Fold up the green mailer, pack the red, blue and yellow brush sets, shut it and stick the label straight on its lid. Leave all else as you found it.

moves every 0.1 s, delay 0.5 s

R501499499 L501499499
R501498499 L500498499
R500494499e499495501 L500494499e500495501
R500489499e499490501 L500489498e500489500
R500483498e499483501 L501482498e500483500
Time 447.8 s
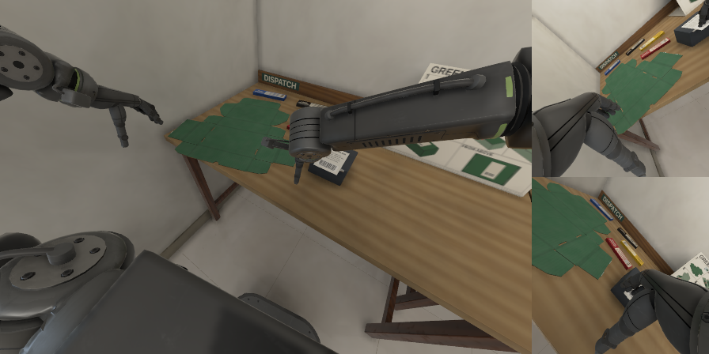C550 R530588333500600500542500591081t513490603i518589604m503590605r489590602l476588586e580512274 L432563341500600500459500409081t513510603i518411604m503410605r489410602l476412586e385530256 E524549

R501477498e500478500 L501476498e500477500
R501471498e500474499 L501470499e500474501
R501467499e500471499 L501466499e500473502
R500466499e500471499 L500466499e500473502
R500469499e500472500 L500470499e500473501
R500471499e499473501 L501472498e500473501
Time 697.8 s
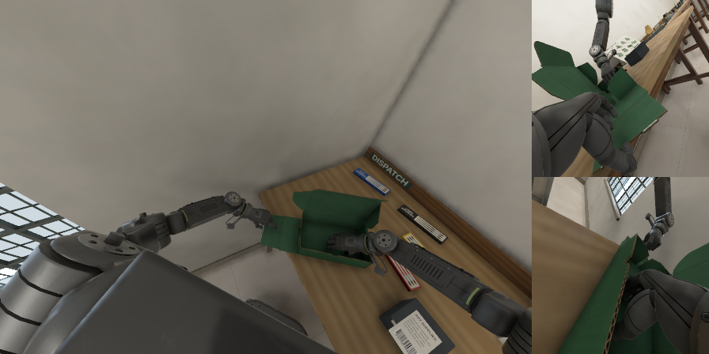C550 R576679307502599511406498534050t512508604i518570606m503571605r490571602l477573592e614593239 L509680331537593491410538524029t513489591i513432592m505463563r492467555l482467550e430611298 E524549

Ri500501499 L507482498499500496500t499498499e495496503
Ri500502499 L510480497499501495500
Rt503505500 L513479496498501495500t499497499
Ri500501500 L517478496498501494500t499496499
Ri500499501 L520477495498500493500t499496499
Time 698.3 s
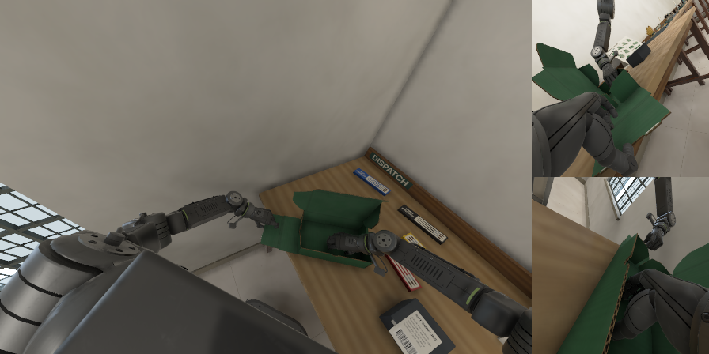C550 R576679307502599511406499534050t512507605i518570606m503571605r490571602l477573592e614593239 L511677331539592490411540523031t514491591i513432592m505463563r492467555l482467550e429610298 E524549

Rt503506500 L523479494498500493500t498496499
L523482494498500493500
L510490498
L494498502
Rt503506501 L480507505500500500500t501501500
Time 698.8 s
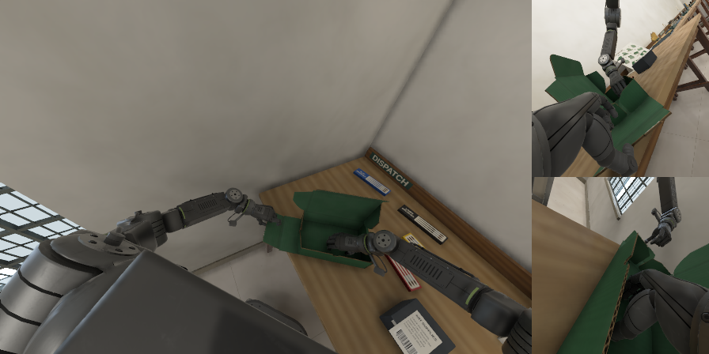C550 R577679307503599510406499534052t512507604i518572605m503571605r490571602l477573592e615593239 L513670331543589489414545523031t514491591i513432592m505463563r492467555l482467550e428609298 E524549

Ri500497500 L474514505t501502501
Rt503505501i500496500 L475522505501500503500
L479528504501500504500e503502500
L485532503500500502500
Ri500497500 L492532502499500499500
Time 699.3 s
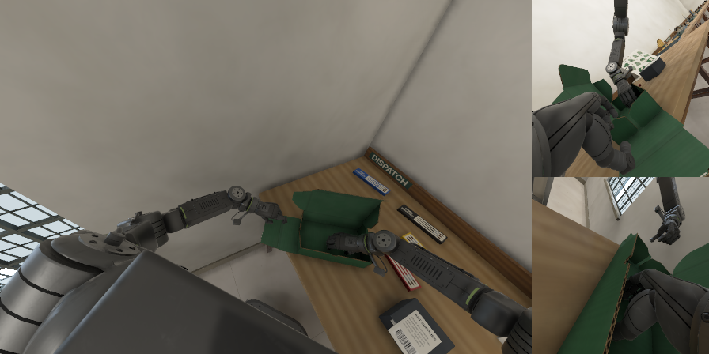C550 R576679308502599511406498534051t512508604i518573606m503571605r490571602l477573592e614593239 L518664330550586487417551522027t512487590i513432592m505463563r492467555l482467550e427609298 E524549

Ri500497500 L503523499499500497500
L513513497499500497500
Ri500496500 L521505495499500496500
L524502495499500496500
Ri500497499 L519500496
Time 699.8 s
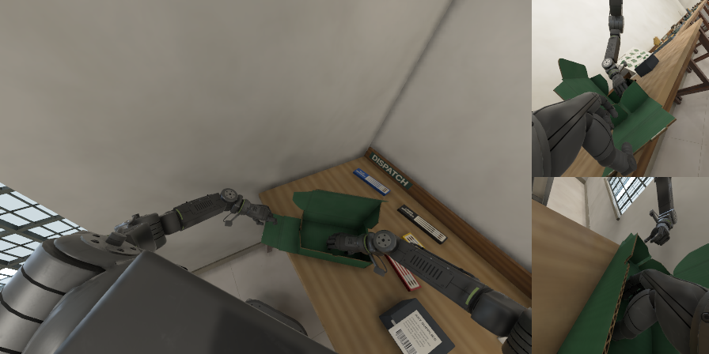C550 R576679308502599511406499534051t512508605i518571606m503571605r490571602l477573592e614593239 L509672332547587488416549523029t513489591i513432592m505463563r492467555l482467550e427610297 E524549

hold
hold
Ri500502500 Lt499500500
hold
Ri500502501
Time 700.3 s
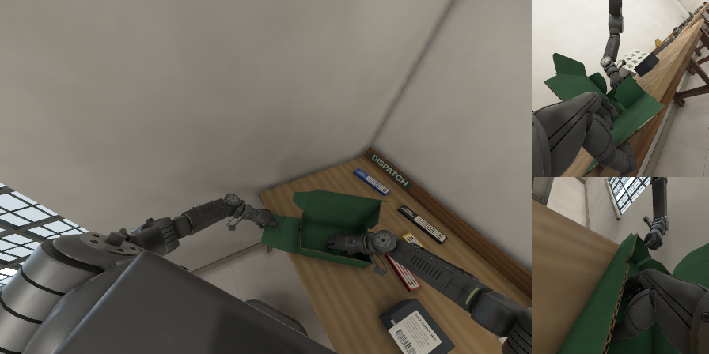C550 R576679308502599511406499534050t513508605i518570605m503571605r490571602l477573592e614593239 L513678330552584486419554522029t513489591i513432592m505463563r492467555l482467550e435614296 E524549

Lt501499500i500503500
L501498500i501505500
Ri500501500 L500497501
L500495501i500505500
Rt503505500 L500495501i500505500
Ri500501500 L500494500500501499500i500505500
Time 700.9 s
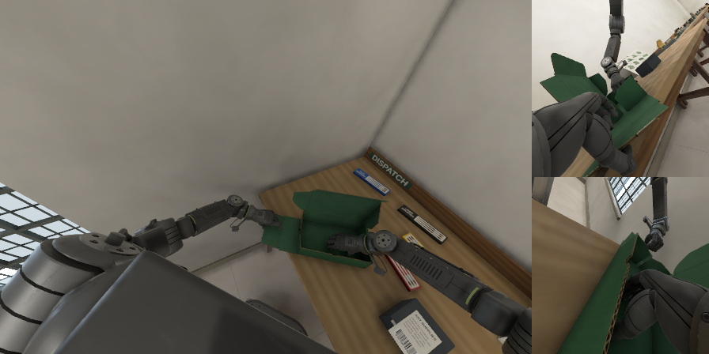C550 R576679308503599511406499534050t513508605i518570605m503571605r490571602l477573592e614593240 L515678330553584486419555521029t512489591i513432592m505463563r492467555l482467550e436615296 E524549

L500494500i501505500
Ri500501500 L499494501i501505500
L499494501i501505500
L499494501i501505500
L499494501i500505500
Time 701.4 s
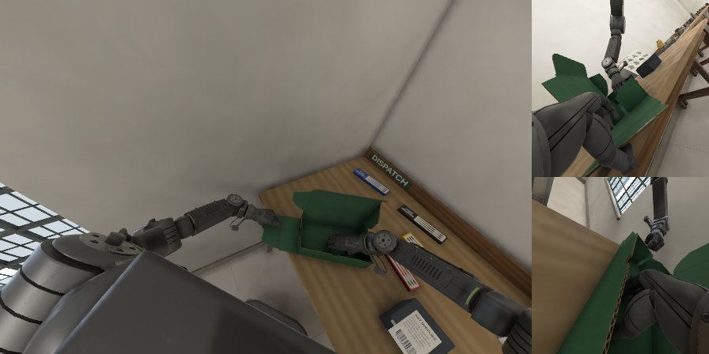C550 R576679308503599511406499534049t513508604i518570605m503571605r490571602l477573592e614593240 L515676330553584486419555522025t513489591i514440592m505463563r492467555l482467550e435614296 E524549

L499494501i500505500
Rt503504501 L499494500i500505500
L500494500500501499500i501505500
Ri500502501 L500494500i501505500
L500494501i501505500
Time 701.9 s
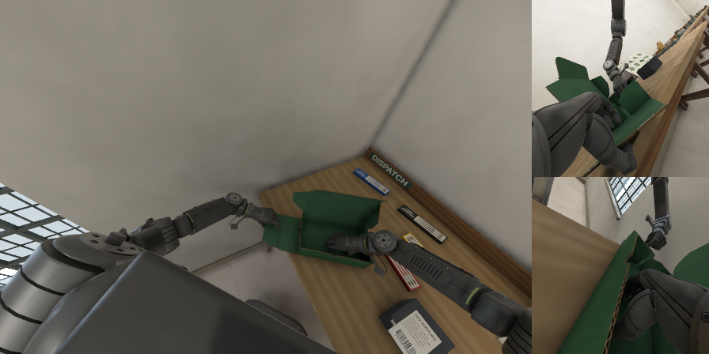C550 R576679307502599511406499534049t513509604i518570605m503571605r490571602l477573592e614593239 L515674330553583485420555522021t513489591i515447592m505463563r492467555l482467550e433613296 E524549

L500494501500500501500t500497499i500501499
Ri500502500 L504492500502500508500t500493498i500503497m500500498r500499499l501500499e490490509
L509489498504500515500t500489498i501506495m500500497r500500497l501500498
L514485497505501521500t501488497i502508494
L517482496506500523500t501491498m500500497r500500498l501500498
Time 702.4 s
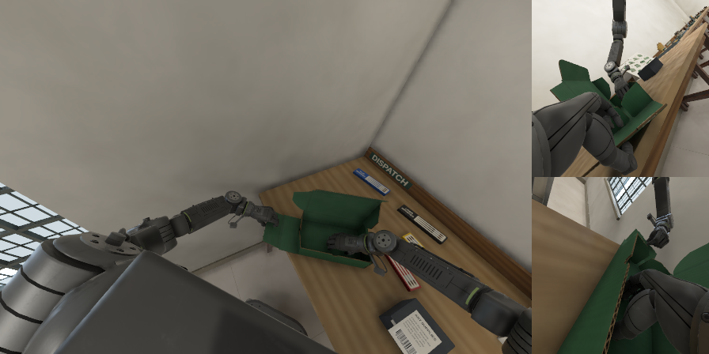C550 R576679308503599511406499534050t513508605i518570605m503571605r490571602l477573592e614593240 L514672331554583485420556523018t513489591i516453592m505463563r492467555l482467550e433613296 E524549

Rt503504500 L520478495506500521500t501490497i501508497m500500497r500500498l501500498
R500508498i500502499 L523474495505500518500t501491498i501507498r500500498
L526472494504499515500t501491497i501509497m500500497r500500498l500500498
L529472494504499514500t502490495i502509494r500500498l500500498
L533474493504499515500m500500497r500500498
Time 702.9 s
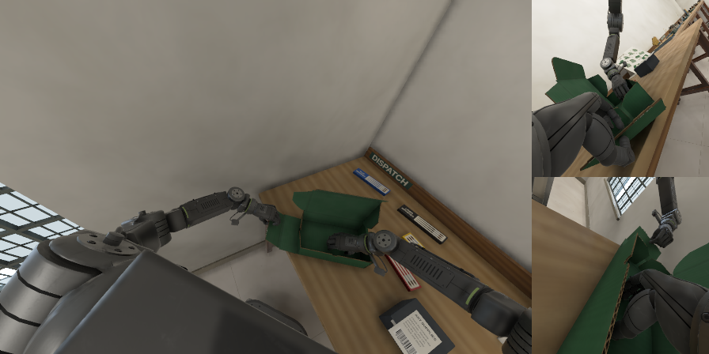C550 R576679308502599511406499534050t513508605i518570606m503571605r490571602l477573592e614593239 L517668330540591488413542525002t514477589i517462586m505463560r492467553l482467548e429607302 E524549

Rt503504501i500499501 L537478492504500516500i502510492r500500498l500499498
L540483492505500517500m500500498r500499498
L541487491505500518500
Ri500499500 L543492491506500519500
L541495491505500519500t501490494m500499499r500499499l500499499
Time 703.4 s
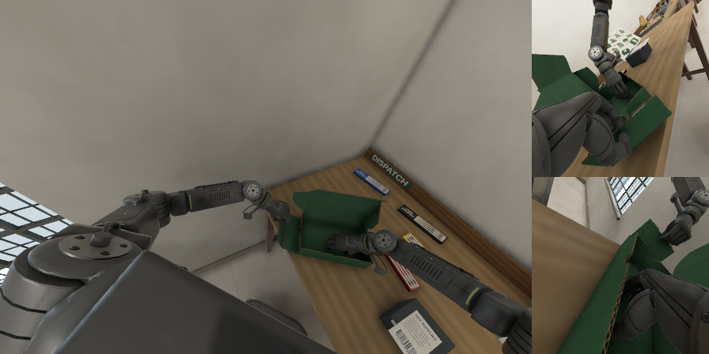C550 R576679307503599510406499534051t513508604i518572605m503571605r490571602l477573592e614593239 L524659328519598494406520527000t514474591i517463589m505463556r492467551l483467545e431600310 E524549

L531498493504499514500
hold
Ri500498500
Li503511490r499499499l500499500
hold
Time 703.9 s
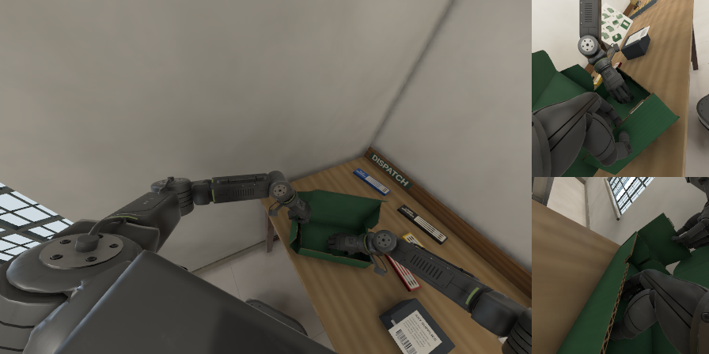C550 R576679308502599511406499534051t513508605i518571606m503571605r490571602l477573592e614593239 L538652325496600501404496528000t515474591i517462590m505463554r492466548l482466543e447598318 E524549

hold
L491501501498501495500t500495497i501506495
L482501503496501489500t500499500i500501500r501501500l500501500e468500497
Rt502504500 L473501505495501485500t500501500i500499500
Rt502503500 L468501506494500483500t500502500i500499501
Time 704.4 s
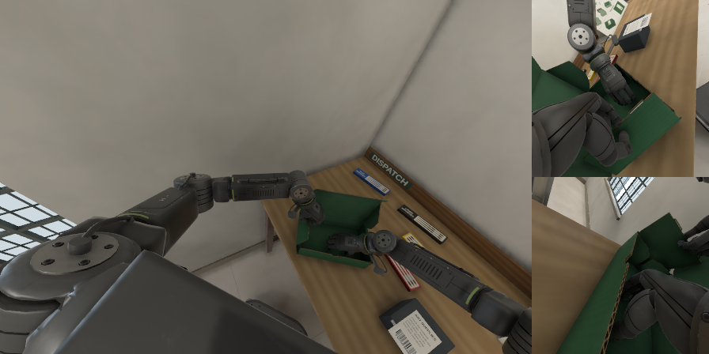C550 R576679308503599511406499534050t513508605i518571605m503571605r490571602l477573592e614593240 L545652324484598505405483526000t515474591i517462590m505462553r492465547l482465543e458597320 E524549

L466500507494500482500t501503500i500498501
L465497507495500481500t500503500i499497501
L463486507495499480500t499509501i498488501m500501504r499500503l500500501
L464476507495498480500t499512499i498481500m500500505r500501503l501501504
L473477506496498485500t499510500i498483500m500501504r500501506
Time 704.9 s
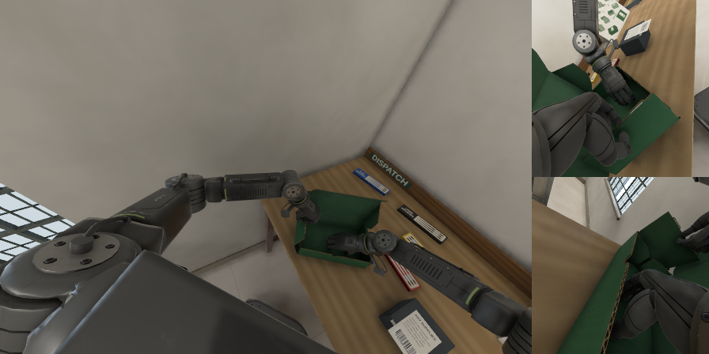C550 R576679308503599511406499534049t513509605i518570605m503571605r490571602l477573592e614593240 L541651325492600503404491527000t514475591i517461591m506462553r492465547l482465543e451597319 E524549

Ri501500500 Lt500504499m500500505l501501505
L494494501499499496500t499499500i499496500m500500504
Lt500497500m500500504r500500502l500501503
Lt500496500
Lt501496500r500500502
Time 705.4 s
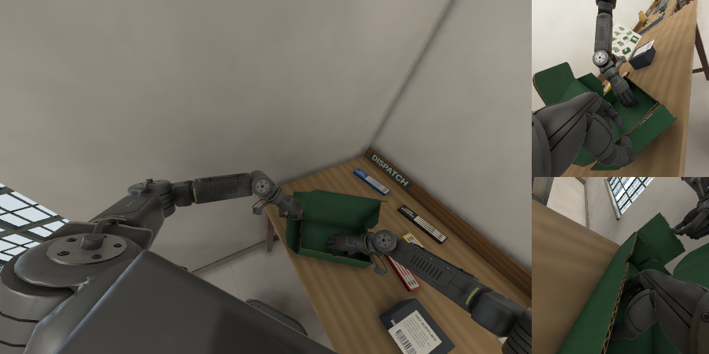C550 R576679307502599511406498534050t513508604i517570605m503571605r490571602l477573592e614593239 L528648327517598495405518527015t514484592i515450592m506463556r492466549l482466544e431596314 E524549

Rt502503501i500501500 Lt501496500
hold
hold
L500501500
hold
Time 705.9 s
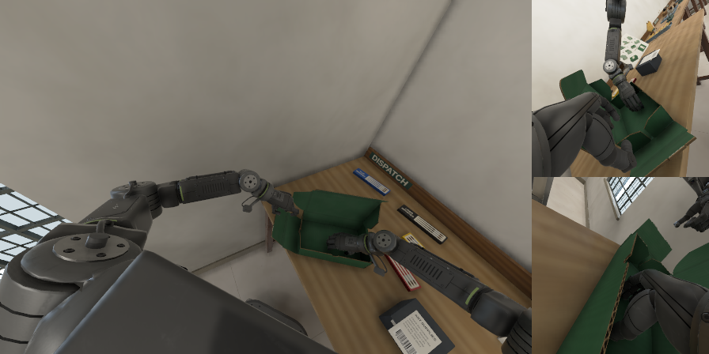C550 R576679308502599511406498534050t513508604i518570605m503571605r490571602l477573592e614593239 L524644328525597494407526525022t513486591i514440592m506463562r492467554l482467549e425595312 E524549

Rt502503501 L501501499
hold
hold
hold
hold
Li500499501m500500501
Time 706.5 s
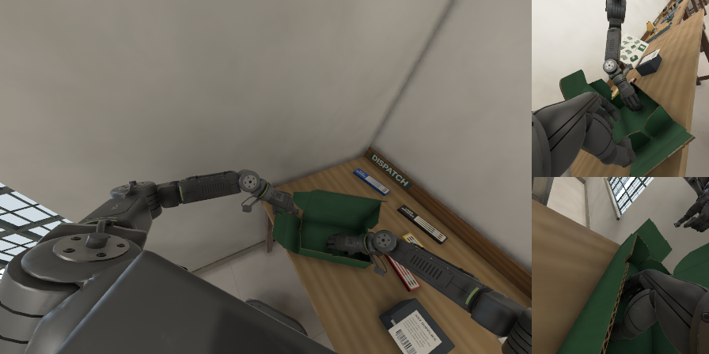C550 R576679308503599511406499534050t513508604i518570605m503571605r490571602l477573592e614593239 L524645328525597494407526525018t514482591i514440592m506463562r492467555l482468550e425595312 E524549

Lt500504506i500493508m499499510r499501504l500500501
Lt500515513i501482513m498488530r499499521l501503510
Lt501524512i502477511m498469540r497477542l499491533
Lt501524506i504481505m499451532r498451542l495464540
Lt498515500m500463515r498450526l493445526
Lt498507499i502495499m500474502r500468507
Lr500485499l499477495
Lm500493500r500491499l500491495
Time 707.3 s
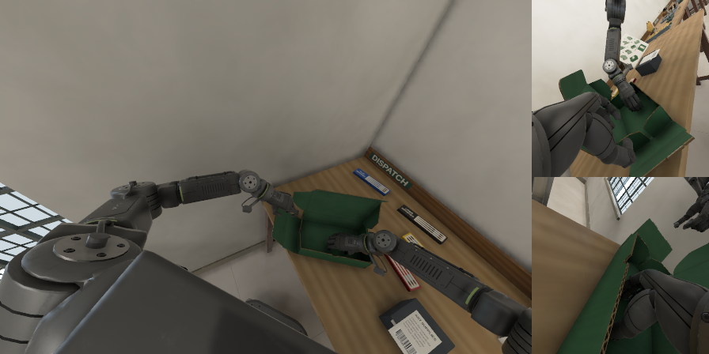C550 R576679308503599510406499534050t513508605i518571605m503571605r490571602l477573592e614593240 L524645328525597494407526525034t514490601i514427603m504460582r492468568l483470555e425595312 E524549

Rt501503500 Lr500493499l500495497
Lm500499500l500498499
L494503501499501499500t500492501i500504501m500505500r500504500l500517506
L474510504498501496500t500486501i500509501m500510500r500510500l500508504
Ri499500500 L453519507498502492500t500487501i500512501m500512500r500511500l500506503
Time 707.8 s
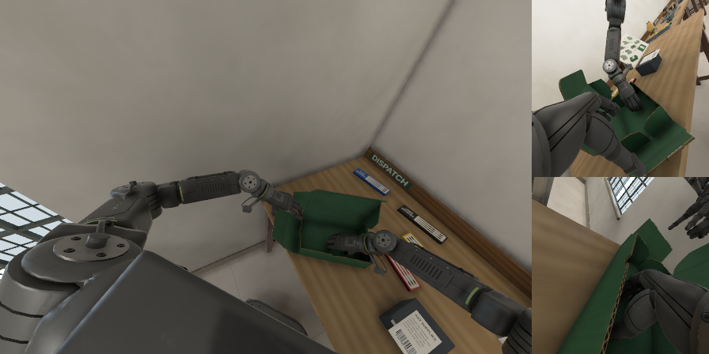C550 R576679308503599510406499534050t513508605i518571605m503571605r490571602l477573592e614593240 L524645328525597494407526525081t513510603i517411604m503413605r489417603l476417588e425595312 E524549

L439524509497503489500t500488500i500512500m500512500r500511500l501503501
L439529509497503488500t500488500i500511500m500512500r500511500l501509501
Ri500499501 L456536507497502489500t500489500i500511500m500512500r500511500
L478543503498501491500t500495500i500510500m500510500r500511500l500506500
Rt502503501 L500549499498500492500t500496500i500505500m500505500r500505500l500504500
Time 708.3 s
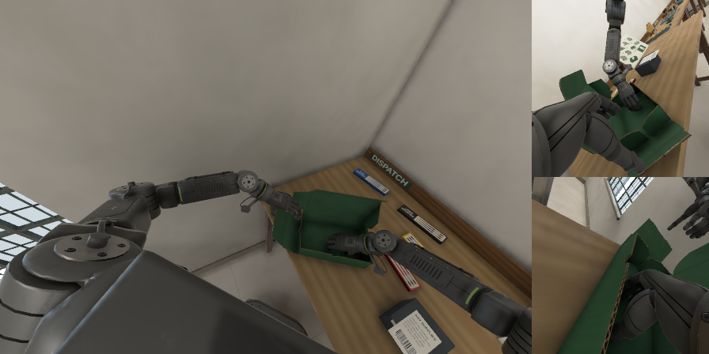C550 R576679307502599511406499534050t513508604i518571605m503571605r490571602l477573592e614593239 L522646328526596493407527525076t513504604i517415605m503415605r489415603l476424591e424595311 E524549

L515549496499500494500t500500499i500501500m500501500r500504500e531531493
L524541494t500493499i500503499m500501499e532526497
L529529493500500498500t500499500i500501500m500502500e529519500
Rt501504500i500501500m500499500 L532516493t500495500i500504500m500502500
Rt501510499i500498499m500497499 L534506493t500502500i501500500
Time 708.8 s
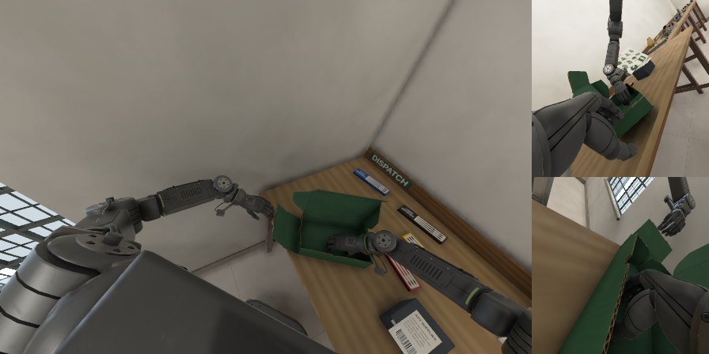C550 R576679307502599511406498534050t512508604i517570606m503571605r490571602l477573592e614593239 L503657331540591487413542526041t513487605i517433605m504433605r489432603l477431591e416599301 E524549

Rt501517498i500494499m500496499 L534497493500500501500
Rt501518498i500492499m500496499 L534491492t500502500i500499500
Rt501512499i500494500m500499500 L532485493m500499500
Rt501508500i500497500m500501500 L530480494
Rt501505500i500499500m500503500 L527476494500500499500
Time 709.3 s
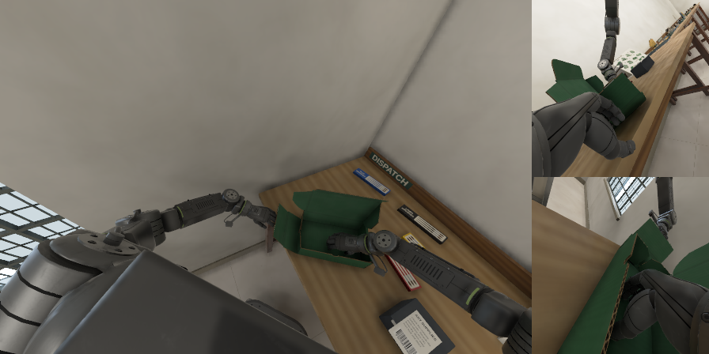C550 R576679307502599511406498534050t512508605i517570606m503570605r490571602l477573592e614593239 L511672329546588486416548526034t513484604i517437605m504436605r489436603l477434592e428609299 E524549

Rt501504500i500501500 L525474495500500497500
Rt501503500 L524474495499500495500
Rt501502500 L525477495498500494500e508500504
Rt501502501i500503501m500501501 L528484494498500493500e513504502
L529492494498500494500m499498500
